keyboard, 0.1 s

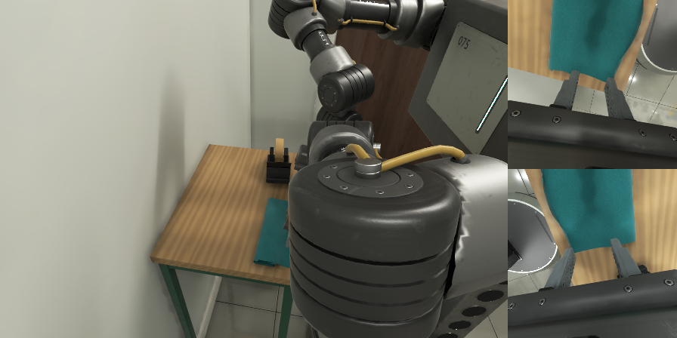R 132 516 529, -23 97 -6, -96 -22 20, 53. L 100 517 375, -18 97 16, 96 21 -20, 39. Base. Camera 589, 0 63 77, 100 0 0

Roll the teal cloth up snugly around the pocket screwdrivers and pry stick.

R> a19 f4 w6 i1 l3 z5 L> a20 f5 w1 k2 q1 l3 z19
